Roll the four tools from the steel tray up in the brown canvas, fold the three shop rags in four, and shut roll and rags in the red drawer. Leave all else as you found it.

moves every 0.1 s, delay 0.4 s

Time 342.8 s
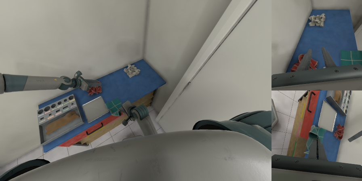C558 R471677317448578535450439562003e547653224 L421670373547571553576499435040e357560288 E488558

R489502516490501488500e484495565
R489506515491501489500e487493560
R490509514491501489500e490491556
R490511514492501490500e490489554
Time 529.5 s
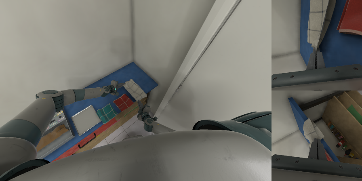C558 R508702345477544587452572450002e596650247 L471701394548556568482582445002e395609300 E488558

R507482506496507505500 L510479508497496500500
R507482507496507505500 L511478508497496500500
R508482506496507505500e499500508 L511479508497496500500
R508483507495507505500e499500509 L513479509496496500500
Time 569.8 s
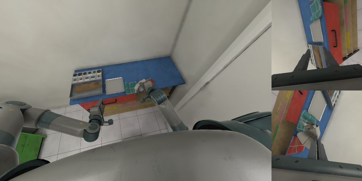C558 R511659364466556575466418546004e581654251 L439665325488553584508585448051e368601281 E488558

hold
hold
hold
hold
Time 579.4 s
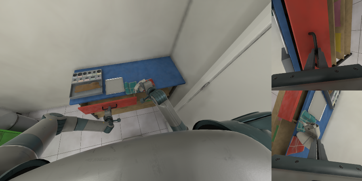C558 R511659364466556575466418546004e582654250 L436730339481556580513583445012e393628276 E488558

L505499487
L507499479
L509499470
L510499464
L511499461
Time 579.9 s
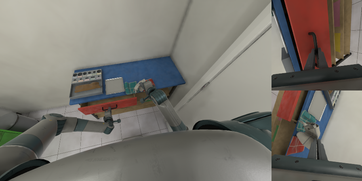C558 R511659364466556575466418546004e582654250 L436730338481556580513583445012e393629276 E488558

L511499461
L511499461
L512499461
L512499461
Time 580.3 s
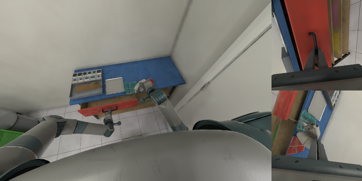C558 R511659364466556575466418546004e582654250 L438730332481556580513583445012e393630274 E488558

L512499461
L512499460
L512499461
L512499461
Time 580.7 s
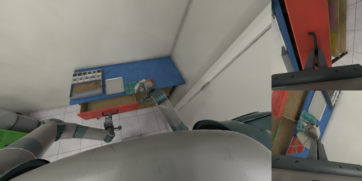C558 R511659364466556575466418546004e582654250 L439730324480556580513583445012e393632270 E488558

L512499460
L512499461
L513499460
L512499464
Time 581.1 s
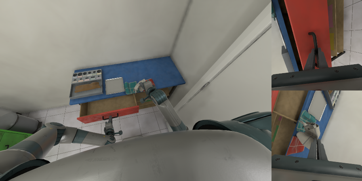C558 R511659364466556575466418546004e582654250 L442730315480556580513583445012e393634266 E488558

L510499472
hold
L507499487
hold
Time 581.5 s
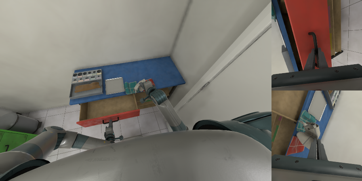C558 R511659364466556575466418546004e582654250 L443730306480556580513583445012e393637261 E488558

hold
hold
L506499489
L507499487
L507499485
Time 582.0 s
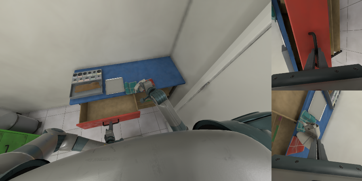C558 R511659364466556575466418546004e582654250 L444730302480556580513583445012e394638259 E488558

L508499484
L508499483
L508499482
L508499482
L508499482
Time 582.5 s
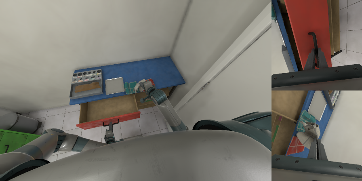C558 R511659364466556575466418546004e582654250 L444730301480556580513583445012e394638259 E488558

L508499483
L508499483
L508498483
L508498482
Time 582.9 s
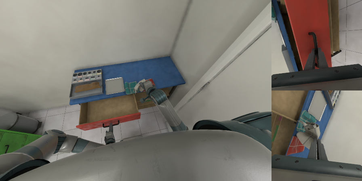C558 R511659364466556575466418546004e582654250 L445730299480556580513583445012e394639257 E488558

L508498482
L508498482
L508498482
L508498483
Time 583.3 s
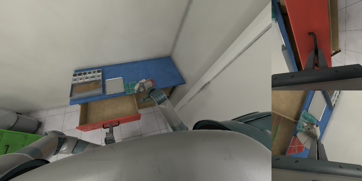C558 R511659364466556575466418546004e582654250 L445730296480556580513583445012e394639256 E488558

L508498483
L508498483
L508498483
L508498482
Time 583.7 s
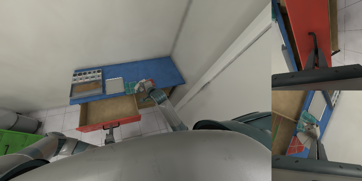C558 R511659364466556575466418546004e582654250 L446730294480556580513583445012e395640255 E488558

L508498482
L508498482
L508498482
L508498482
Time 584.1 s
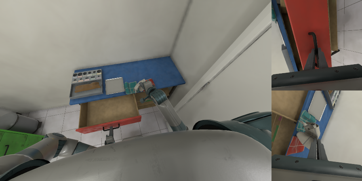C558 R511659364466556575466418546004e582654250 L447730291480556580513583445012e395641254 E488558

L508498482
L508498483
L508498483
L508498483
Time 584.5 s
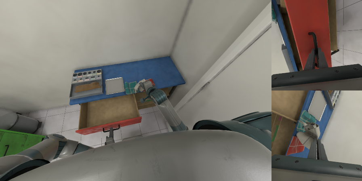C558 R511659364466556575466418546004e582654250 L447730289480556580513583445012e395641252 E488558

L508498482
L508498482
L508498482
L508498482
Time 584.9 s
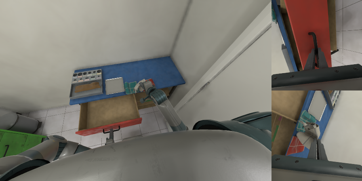C558 R511659364466556575466418546004e582654251 L448730287480556580513583445012e396642251 E488558

L508498483
L508498483
L508498483
L508498483
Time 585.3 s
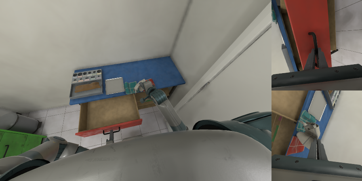C558 R511659364466556575466418546004e582654250 L448730284480556580513583445012e396642249 E488558

L508498482
L508498482
L509498482
L508498483
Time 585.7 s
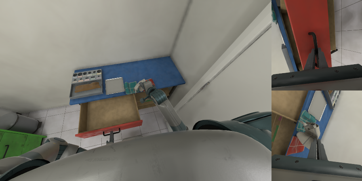C558 R511659364466556575466418546004e582654251 L449730282480556580513583445012e397643248 E488558

L508498483
L508498483
L508498483
L509498483
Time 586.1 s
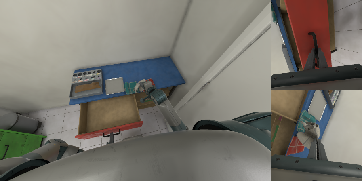C558 R511659364466556575466418546004e582654251 L449730279480556580513583445012e397644247 E488558

L508498484
hold
hold
hold
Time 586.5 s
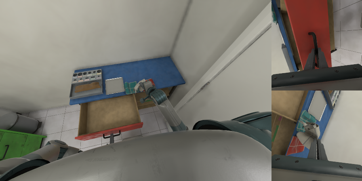C558 R511659364466556575466418546004e582654251 L450730277480556580513583445012e398644245 E488558

hold
L507498491499501500508
L506498491499501500510e498501491
L504498493499501500508e496501488
L498499500500500500508e493499489
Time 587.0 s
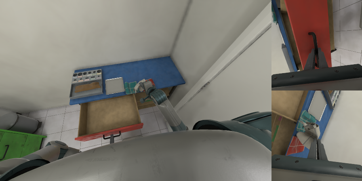C558 R511659364466556575466418546004e582654251 L450730275480556580513583445012e398645244 E488558

L498500502e494499493
L498499501500500500510e496499495
L500494496e494499490
L502489491e492499483
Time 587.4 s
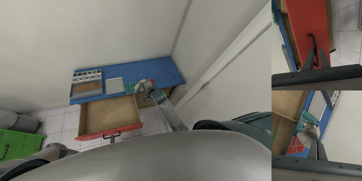C558 R510659365466556576466418546004e581654252 L451729274481557580512582445020e397645243 E488558

L503485487e492499482
L503483485500500500503
L504482485
L504483486
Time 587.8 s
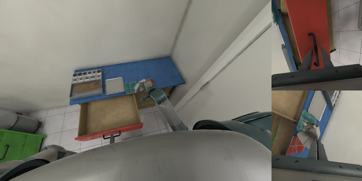C558 R511659365466556575466418546004e581654251 L451729274481557580513582444031e396645240 E488558

L503488489
hold
hold
hold
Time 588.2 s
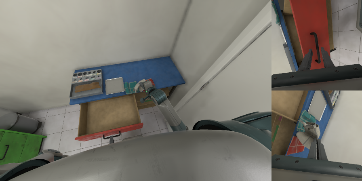C558 R511659365466556576466418546004e581654252 L452724270481557580513582444034e394644236 E488558

hold
hold
L496488505499496494503
L492476511498491487505
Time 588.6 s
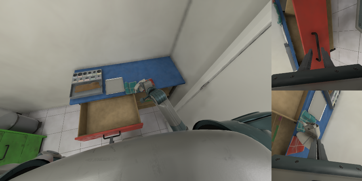C558 R511659365466556576466418546004e581654252 L452722268481557580513582444034e393644234 E488558

L488467516497487482500
L486463518497485480500
L486462519497484479500
L486461519497484479505
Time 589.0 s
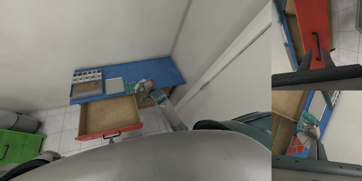C558 R511659365466556576466418546004e581654252 L452720268481558579516581444040e392644234 E488558

L487461518497484479500
L487461519497484479503e469475504
L487461519497484479500e470474504
L487461519498484479503e470473503
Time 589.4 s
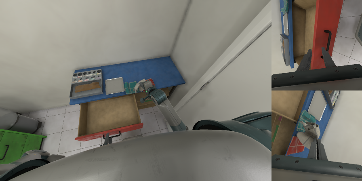C558 R511659365466556576466418546004e581654252 L448709274482565573541573445045e383638235 E488558

L487461519497484479500
L488462519498484479500
L488467521498483481500
L489474523499481483500
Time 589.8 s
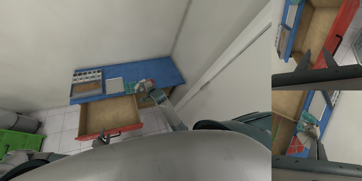C558 R511659365466556576466418546004e581654252 L443698280485572568565559452051e373630236 E488558

L489479525499480484500
L489482526499480485503
L489482526500480485500
L489482527500479486500
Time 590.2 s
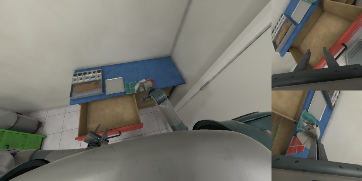C558 R511659365466556576466418546004e581654251 L439687286490577563584541464050e364622236 E488558

L489482527500479486500
L489483527499479485500
L489483526499480485500
L489483526499479485503
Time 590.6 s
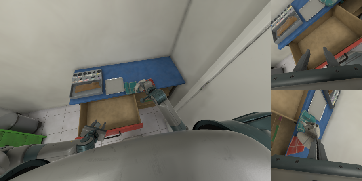C558 R511659365466556575466418546004e581654251 L436681294489579560595526483053e361618238 E488558

L489482526500479486500
L489482527500479486500
L490483526499480485500
L490483527499480485500
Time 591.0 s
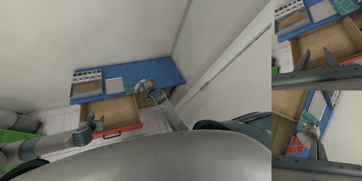C558 R511659364466556576466418546004e581654251 L432676303489581557599510505054e359616240 E488558

L490482527499479485500
L490482527500479485504
L490482526500479485500
L490483526500479486500
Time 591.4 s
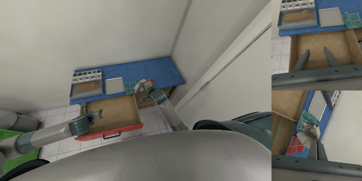C558 R511659364466556576466418546004e581654251 L429671311489584554596495527056e358613243 E488558

L489486527499479487500
L488490528498478488500
L488493528498478488500
L488494528498477488500
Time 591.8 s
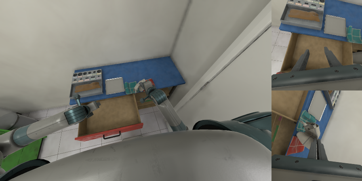C558 R511659364466556575466418546004e581654251 L425666319492586551586480548060e356611245 E488558

L488494528499477489500
L488494528499477489503
L488495527498477489500
L489495527498477489500
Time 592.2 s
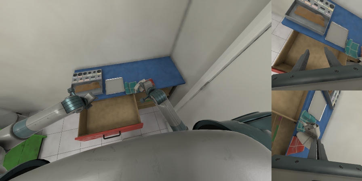C558 R511659364466556575466418546004e581654251 L421663328492588547569471566060e357610248 E488558

L488495528498477489500
L489494528499477489500
L488494528499477489500
L489494527498477489500
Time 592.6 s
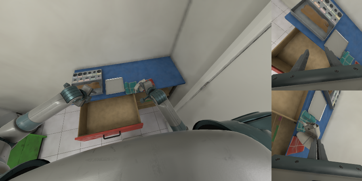C558 R511659364466556576466418546004e581654251 L417662337491590543546465581063e359611253 E488558

L489495528498477489500
L489494528498477489500
L489495528498477489500
L489494526499478490500
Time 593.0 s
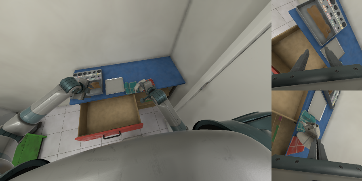C558 R511659364466556575466418546004e581654251 L414661346492592539521463591063e362613257 E488558

L492496519499483493500
L496497510500490496500
L499498504
hold
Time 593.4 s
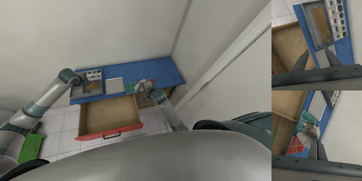C558 R511659364466556575466418546004e581654251 L410660355494593535493465593063e365614262 E488558

hold
hold
B500501500
L501499499 B500510500
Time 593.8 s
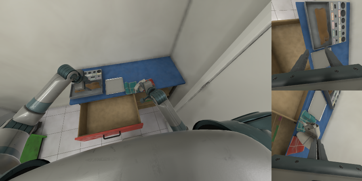C558 R511659364466556576466418546004e581654251 L408659358495594534481466592063e368614265 E488558

B500525500
B500540500
B500549500
B500549501
B500540501
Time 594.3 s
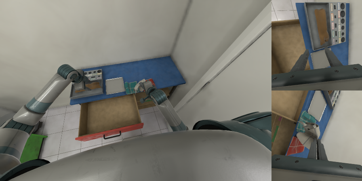C558 R510659364466556575466418546004e581654251 L407659358494594534481466592063e367614265 E488558

B500524500
hold
hold
hold
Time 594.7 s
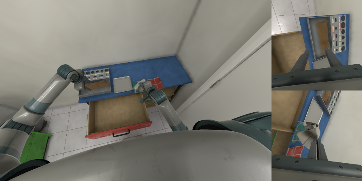C558 R511659364466556576465418546004e585654252 L409659359495594534480466592063e372614266 E488558

hold
hold
hold
hold
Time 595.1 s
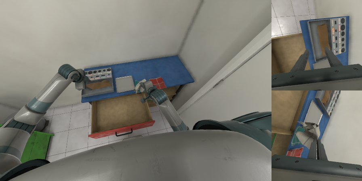C558 R512659364467556576466418546004e583654251 L410659359495594534481465592063e369615266 E488558

hold
hold
hold
hold
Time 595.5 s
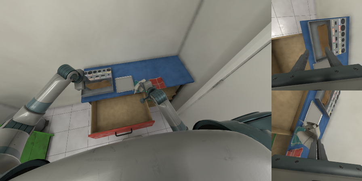C558 R511659364466556576466418546004e582654251 L408659359495594534481466592063e369614266 E488558

hold
hold
hold
hold
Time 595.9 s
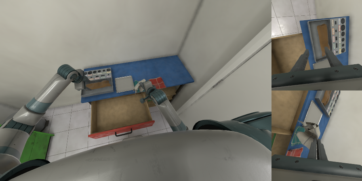C558 R511659364466556575466418546004e581654251 L408659358495594534481466592063e367615265 E488558

hold
hold
hold
hold
hold
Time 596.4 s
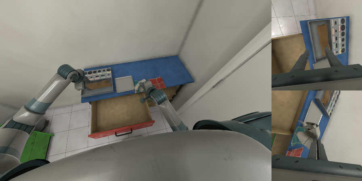C558 R511659364466556576466418546004e581654251 L408659358495594534481466592063e368615265 E488558

hold
hold
hold
hold
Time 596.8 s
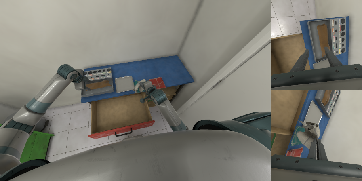C558 R511659364466556575466418546004e581654251 L408659358495594534481466592063e368615265 E488558

Re505499505
Re513497511
Re520494516
R500500498499501500500e519494517
